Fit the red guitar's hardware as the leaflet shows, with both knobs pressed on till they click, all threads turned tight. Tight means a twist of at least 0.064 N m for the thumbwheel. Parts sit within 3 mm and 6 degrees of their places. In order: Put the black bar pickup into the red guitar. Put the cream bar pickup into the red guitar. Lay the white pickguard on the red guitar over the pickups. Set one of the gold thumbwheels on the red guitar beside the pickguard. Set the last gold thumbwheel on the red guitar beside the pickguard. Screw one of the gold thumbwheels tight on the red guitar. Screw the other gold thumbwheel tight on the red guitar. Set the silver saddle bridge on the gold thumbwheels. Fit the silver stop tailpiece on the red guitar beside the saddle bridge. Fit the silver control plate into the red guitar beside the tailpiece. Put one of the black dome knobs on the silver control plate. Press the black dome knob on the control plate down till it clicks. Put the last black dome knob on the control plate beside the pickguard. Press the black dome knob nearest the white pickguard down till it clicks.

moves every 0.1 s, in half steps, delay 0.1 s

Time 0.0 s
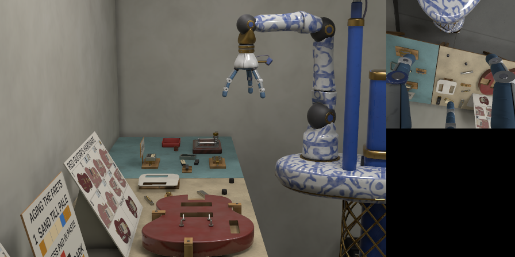C511 R548563759500600499469499405142t500418647i571541647m429541647e623505787

hold
R500494500
R500480500e500482500
R500464500e500464500
R500452500e500456500
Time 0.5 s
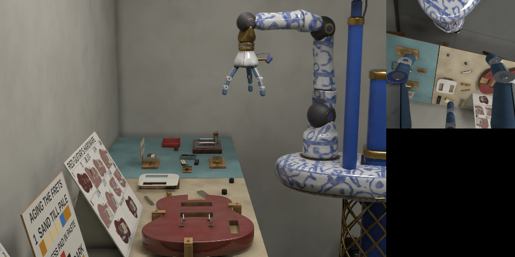C511 R547561759500600499469499405142t500418647i571541647m429541647e623504787

R500450500e500458500
R500454500e500458500
R500464500e500458500
R500480500e502466501
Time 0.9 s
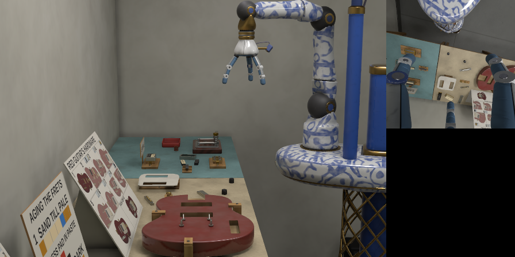C511 R548549759500600499470499405142t500418647i571541647m429541647e623495787

hold
hold
hold
hold
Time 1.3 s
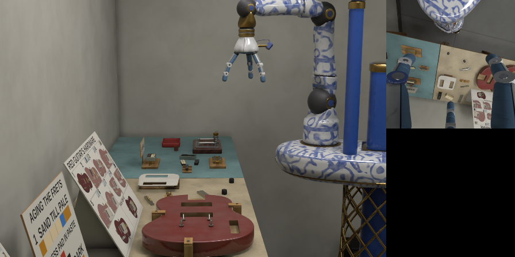C511 R548548759500600499469499405142t500418647i571541647m429541647e623491787

hold
B501503502
B505511507
B509521513
B514532520
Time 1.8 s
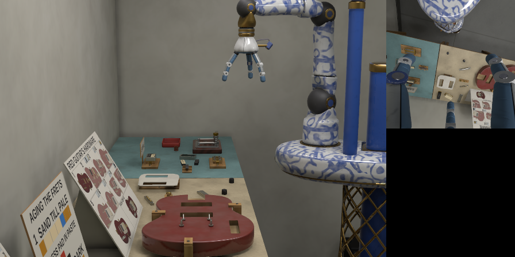C511 R547548757500600499470499405142t500418647i571541647m429541647e622491785

B517542526
B520549531
B523555535
B524559537
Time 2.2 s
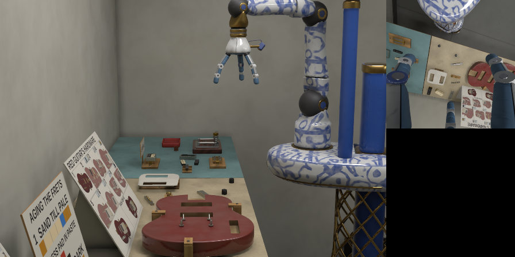C511 R538548740500600499476499403142t500418647i571541647m429541647e610491770

B524561538
R502498501 B524561538
B524558537
B522554534
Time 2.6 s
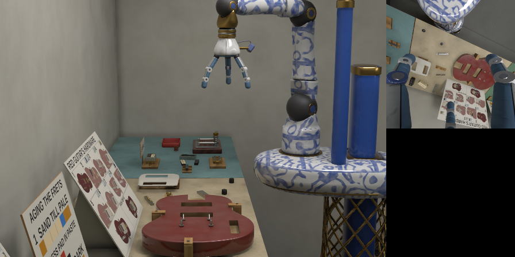C511 R525548702500600499489499401142t500418647i571541647m429541647e594491745

B520547529
B516540525
B513531520
B509520513
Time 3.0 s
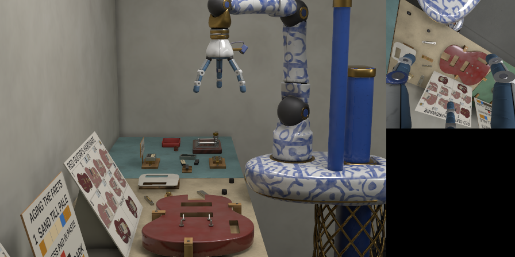C511 R519548675500600500498500400142t500418647i571541647m429541647e584491723

B504509505
hold
hold
hold
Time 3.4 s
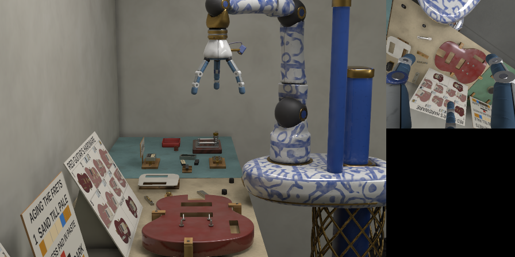C511 R517548668500600500500500400142t500418647i571541647m429541647e581491718

hold
R489508509500510500500t500504500i496498500m504498500
R476520525500522500500t500510500i492495500m508495500
R454538544501542503500t500512500i490494500m510494500
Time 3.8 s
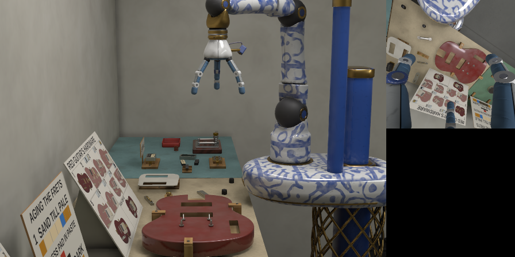C511 R517548668500600499499499400142t500418647i571541647m429541647e581491718

R436552560499558504500t500510500i491495500m509495500
R424560570499566504500t500507500i491495500m509495500
R420564572499570504500t500505500i491495500m509495500
R419566574501572506500t500505500i491495500m509495500
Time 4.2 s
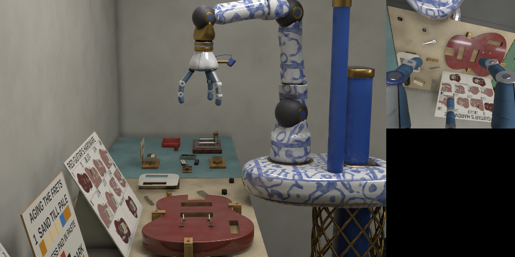C511 R504559680499600499460499408118t500433647i558533647m442533647e578491716

R421564575501572506500t500506500i491495500m509495500
R421564575498572506500t500507500i491495500m509495500
R421566575498572506500t500508500i491494500m509495500
R419566574498572506500t500508500i490494500m510494500
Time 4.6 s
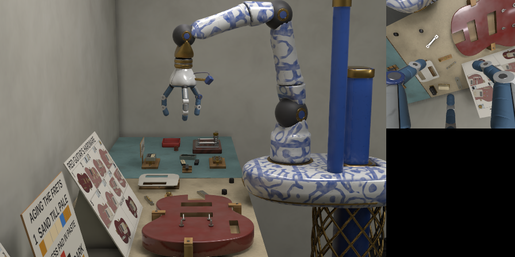C511 R487573696496600500419497442097t500440647i547527647m453527647e567492712

R420564572497572508500t500508500i491495500m509495500
R420564572497572508500t500508500i496498500m504498500
R422564573497572508500t500508500i497498500m503498500
R419566574496570507500i499499500
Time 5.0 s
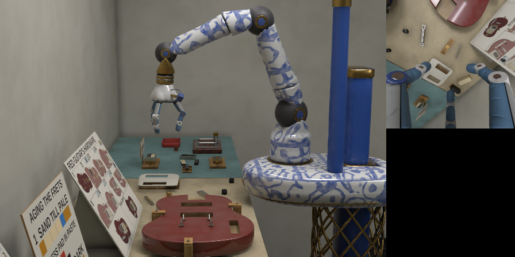C511 R470587712494600501401494492075t500450647i537521647m463522647e551498708

R419566574494570508500t500508499i486492497m514492497
R419566574494572508500t500502500i499499500m501499500e414558495
R420566572494572508500t500505499i496498499m504498499
R420566572494572508500t500501500i505503501m495503501
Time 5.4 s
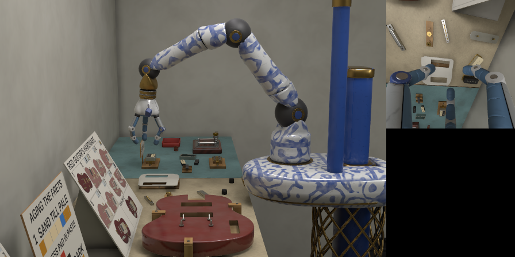C511 R453601728491600502411491544058t500458647i530517646m470517646e532509707

R419566574494572508500
R419566574492570509500
R422566570492570509500i502501500m498501500
R422564570492570509500
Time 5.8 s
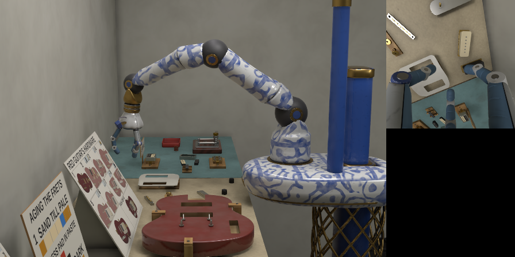C511 R436615743488599503445491583064t500459647i534520647m466520647e514526711

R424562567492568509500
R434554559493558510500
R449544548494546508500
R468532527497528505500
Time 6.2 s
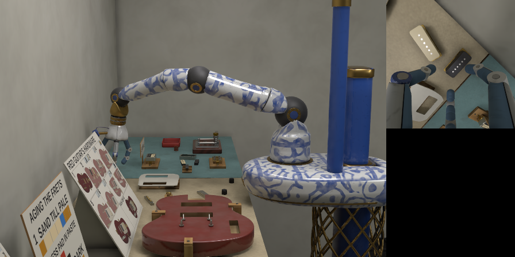C511 R421628758486599504491495599065t500459647i535520647m465520647e503549723

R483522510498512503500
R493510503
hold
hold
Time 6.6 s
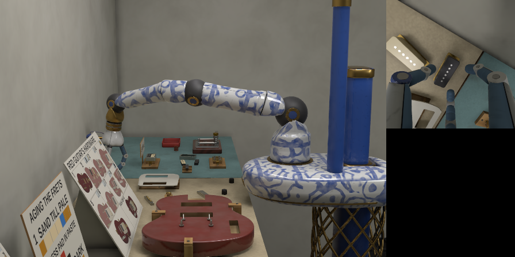C511 R417633762484599504505497600065t500459647i535520647m465520647e501559729

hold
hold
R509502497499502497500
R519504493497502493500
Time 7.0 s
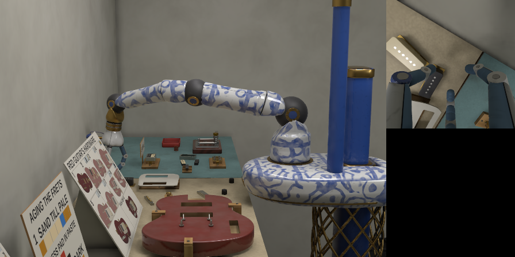C511 R416633762484599504504497600065t500459647i535520647m465520647e501558729

R535508487496500488500
R549514485497500483500
R550516483496500481500
R544518484495500482500
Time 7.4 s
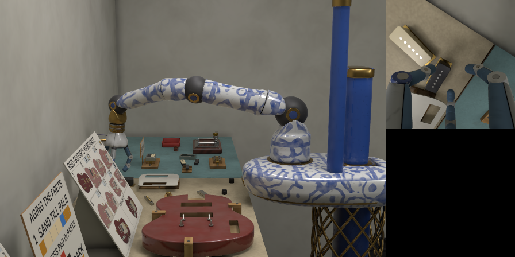C511 R424635760492600502505498600065t500459647i535520647m465520647e501555726

R528526490
R511528498
R503524499
R500516500
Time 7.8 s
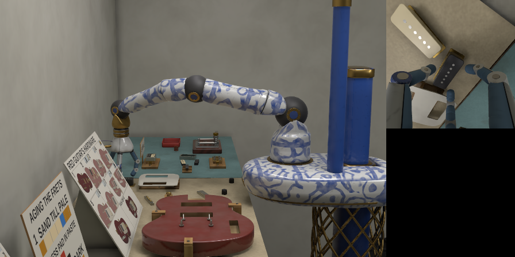C511 R430640757499600500505500600065t500459647i535520647m465520647e501555724

hold
hold
hold
hold
Rt500503500i497499500m503499500
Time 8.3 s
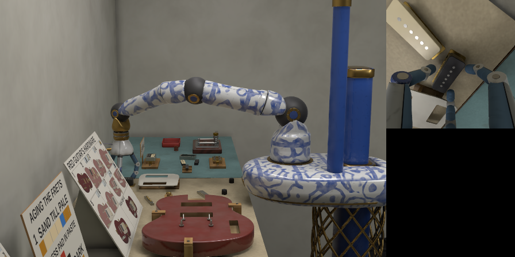C511 R430642757500600500505500600065t500459647i535520647m465520647e501556724

Rt500508500i493496500m507496500
Rt500512500i489494500m511494500
Rt500509500i493496500m507496500
Rt500504499i495497498m505497498
Rt500506498i492495497m507495497
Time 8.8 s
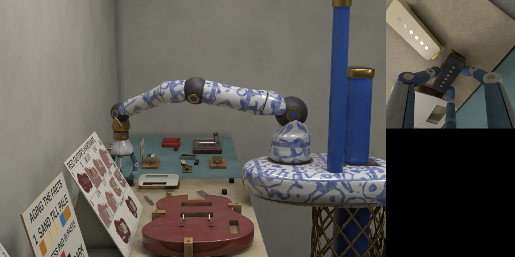C511 R430642757500600500505500600047t500469647i527516647m473516647e501556724

Ri493495497
Rt500508498i494495498m506495498
Ri496495499
hold
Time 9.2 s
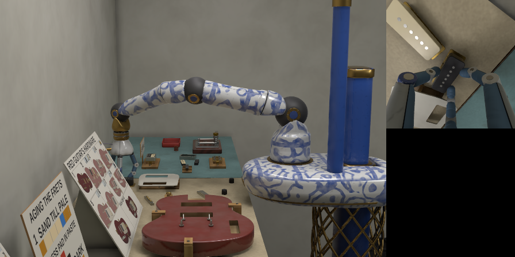C511 R430642757500600500505500600042t500469647i523515645m476515645e501556724

Rm504495499
hold
R500492500
R501482498i497494498m503494498
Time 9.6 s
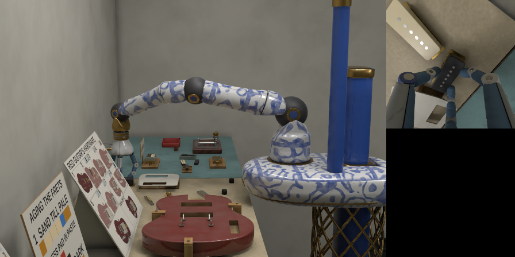C511 R430642757500600500505500600042t500469647i523515646m477515646e501556724

R504466493
R512454482
R524450461501500498500
R537454438e523434436
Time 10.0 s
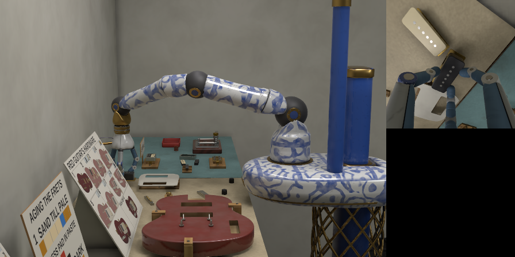C511 R431636755499600500505500600042t500469647i523514646m477514646e502551722

R546464417i498494499m502494499e532430423
R554474406500498500500e540432423
R557484404
R559490402499498497500
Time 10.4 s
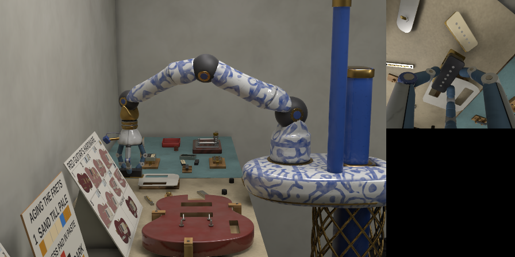C511 R442628737499600500504500600042t500468647i524514646m476514646e509535707

R560494400499498497500
R557496401
R557496401
R557496401501498498500
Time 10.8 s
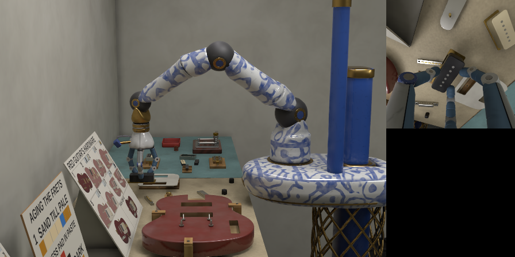C511 R454627715499600500504500600042t500468647i524514646m476514646e520525693

R559496402
R558496402498498499500
R559496402498498499500
R557496401e553484454
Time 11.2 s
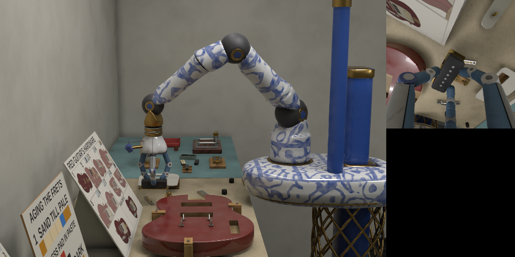C511 R467626694499600500502500600042t500468647i524514646m476514646e531518683

R557496401
R558498402500498500500
R557496404
R557496401
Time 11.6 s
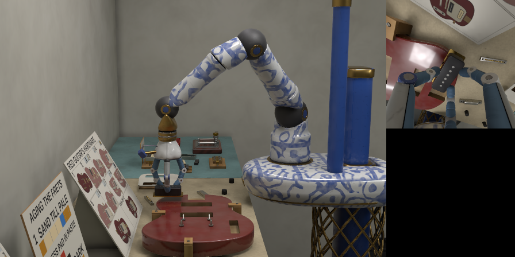C511 R479626672499600500501500600042t500468647i524514646m476514646e543515674

R557496401498498499500
R556496405
R556496410
R548498417500498500500
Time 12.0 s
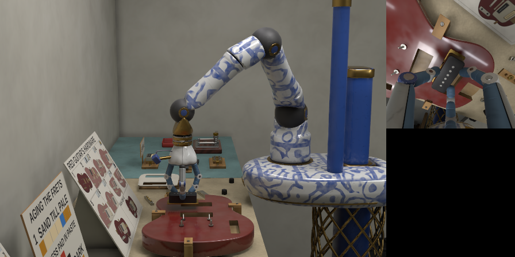C511 R491625652500600500500500600042t500468647i524514646m476514646e554514668

R538498432
R532498449
R520500467
R508504484
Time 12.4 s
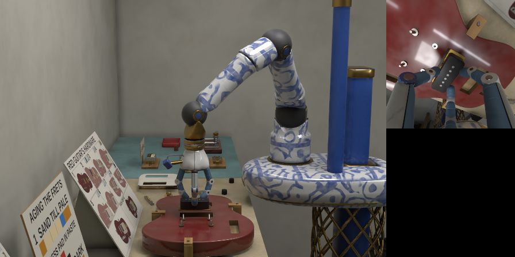C511 R499625638499600500499500600042t500468647i524514646m476514646e560515663

R503504495
hold
hold
hold
R501504503
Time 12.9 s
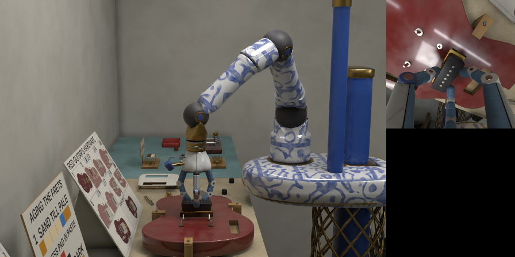C511 R500626637500600500499500600042t500468647i524514646m476514646e561516662

R499508504500502500500
R500514507
R500516507500502500500
R499512504
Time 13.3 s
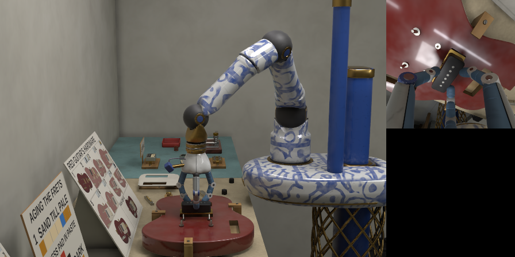C511 R500628638500600500500500600042t500468647i524514646m476514646e560516662

R499508502
hold
hold
hold
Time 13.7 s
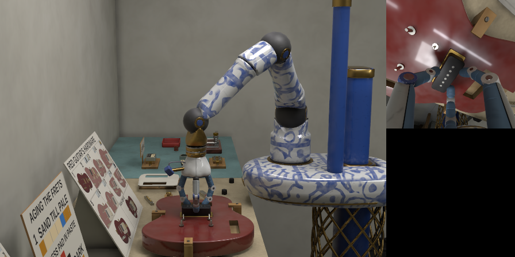C511 R500630638500600500501500600042t500468647i524514646m476514646e560517661

R500500500
R500502500
R500506500
R500510500
R500512500
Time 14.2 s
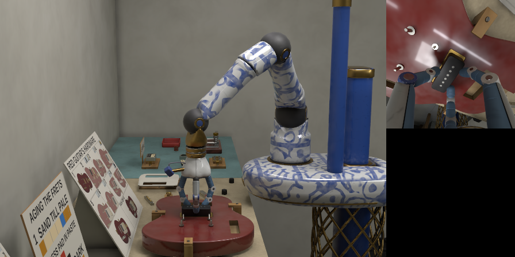C511 R500631638500600500501500600042t500468647i524514646m476514646e559518661

R500510500
R502508501
R502504501
hold
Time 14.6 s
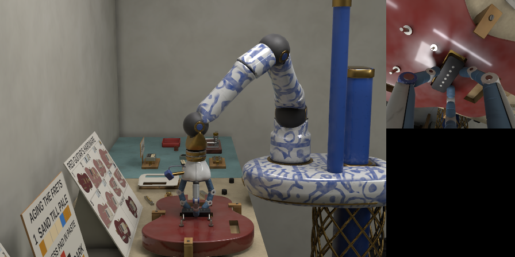C511 R500633638500600500501500600042t500468647i524514646m476514646e559519660

R500500500
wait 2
Rt500507498i499496499m501496499
Rt500502500i500499500m500499500
Rt500499500i501500500m499500500
Rt500499500i501501500m499501500
Rt500498500i502501500m498501500
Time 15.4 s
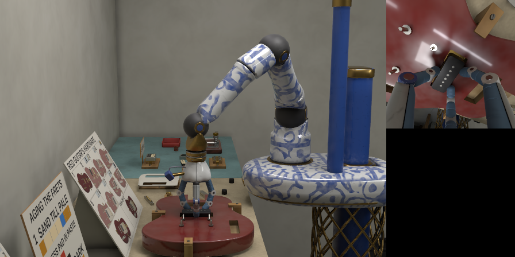C511 R500634638500600500501500600044t500467647i524515646m476515646e558519660

Rt500498500i503501500m497501500
Rt500495500i507503500m494503500
Rt500497499m494503500
hold
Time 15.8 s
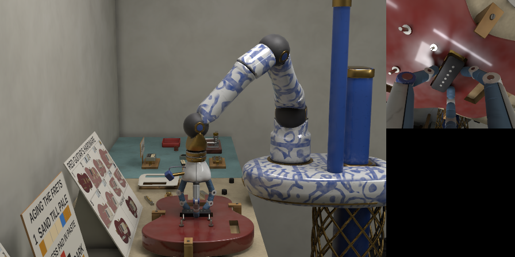C511 R500634638500600500501500600050t500464647i527516646m473516646e558519660

hold
hold
R500496500
R500490500
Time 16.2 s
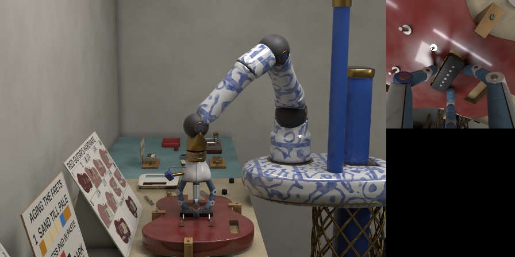C511 R500633638500600500501500600058t500463646i532518646m469519646e558519660

R499482502
R499476502
R500476500
R500482500
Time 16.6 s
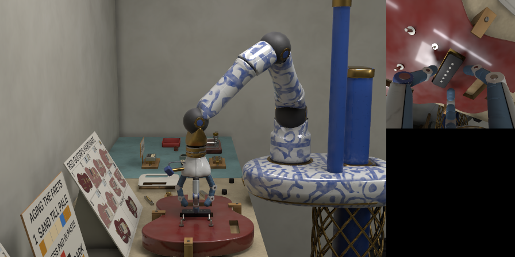C511 R500629638500600500501500600058t500463646i532518646m469519646e559517661

R500490500
hold
hold
hold
R491490511500488500500t500497500i504502500m496502500
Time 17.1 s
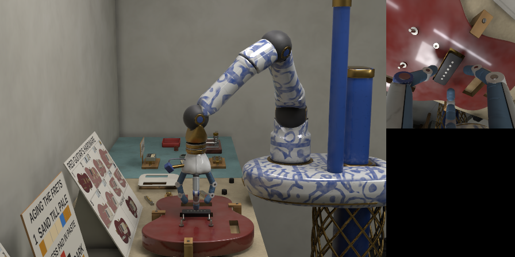C511 R500628638500600500501500600058t500463646i532518646m469519646e560516662

R479480524500470500500
R460482548500440500500e470486530
R444486566500414500500e453486541
R432492580500398500500e442490550
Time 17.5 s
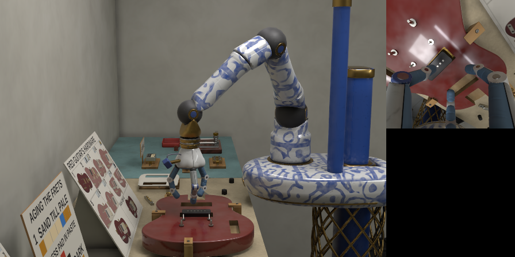C511 R494625645499600500469500595065t500460646i535520646m465521646e557514666

R429496585502392501500e439492555
R429500585502392501500e439498555
R430500583502392501500
R430500583502390501500
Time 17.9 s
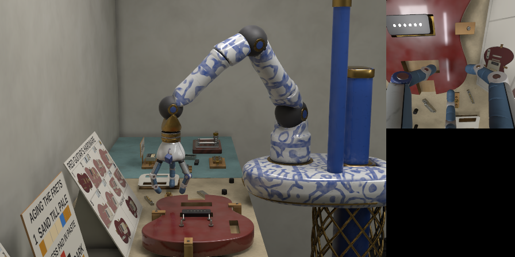C511 R479624663498600500411499545065t500460646i535520646m465521646e544512677

R429498585502390501500
R428498586503390502500
R429500585503392502500
R430500583503392502500
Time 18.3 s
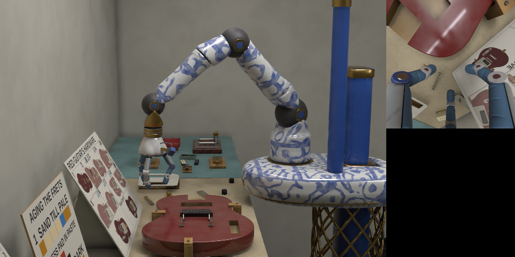C511 R463624681497600500406497465065t500460646i535520646m465521646e532514691

R430500583503392502500
R429500585504390501500
R429500585504390501500
R432500584505392503500
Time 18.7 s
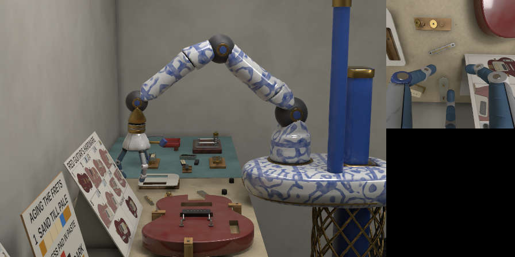C511 R448624699497600500461499408065t500460646i535520646m465521646e521519705

R430500586505390503500e462544561
R429500585506390502500
R430504583506392502500
R433510582505394503500
